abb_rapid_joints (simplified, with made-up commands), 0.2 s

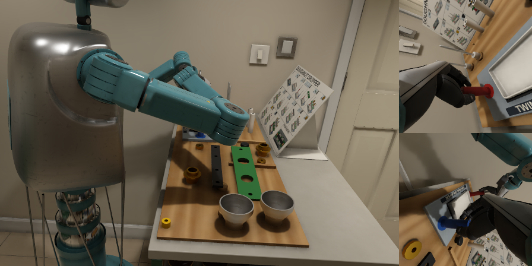R joints 75 27 -79 120 37 -71 11, 468 -5 96, 45 -16 -88, 32 95 -1, 18, tips 15 29 124, 22 62 125, 4 62 125. L joints 48 15 -31 101 1 -97 4, 589 210 97, 11 44 -89, -97 23 -1, 18, tips 16 -29 124, 21 -61 126, 4 -61 125. Torso joints 300. Base. Camera -124 -943 532, 49 77 -41, 86 -51 7
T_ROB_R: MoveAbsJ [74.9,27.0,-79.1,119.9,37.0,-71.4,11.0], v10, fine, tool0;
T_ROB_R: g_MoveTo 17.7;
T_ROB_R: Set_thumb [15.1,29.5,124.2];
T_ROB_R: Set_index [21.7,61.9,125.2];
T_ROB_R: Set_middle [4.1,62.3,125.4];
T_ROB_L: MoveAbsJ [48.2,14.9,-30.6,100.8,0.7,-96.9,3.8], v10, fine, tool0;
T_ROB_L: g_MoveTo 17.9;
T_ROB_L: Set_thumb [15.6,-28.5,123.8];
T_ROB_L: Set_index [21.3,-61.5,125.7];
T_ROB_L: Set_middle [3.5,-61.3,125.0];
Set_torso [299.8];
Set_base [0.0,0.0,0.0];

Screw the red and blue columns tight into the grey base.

T_ROB_R: MoveAbsJ [72.6,15.0,-78.9,115.7,23.7,-96.3,33.9], v300, fine, tool0;
T_ROB_R: g_MoveTo 2.8;
T_ROB_R: Set_thumb [16.7,43.7,120.1];
T_ROB_R: Set_index [20.8,52.5,122.3];
T_ROB_R: Set_middle [4.5,56.0,123.1];
T_ROB_L: MoveAbsJ [45.7,20.8,-27.5,105.1,14.7,-89.2,-9.0], v150, fine, tool0;
T_ROB_L: g_MoveTo 3.1;
T_ROB_L: Set_thumb [15.9,-42.2,120.0];
T_ROB_L: Set_index [20.5,-49.9,121.8];
T_ROB_L: Set_middle [4.0,-57.6,123.5];
Set_base [-0.1,-0.1,0.0];
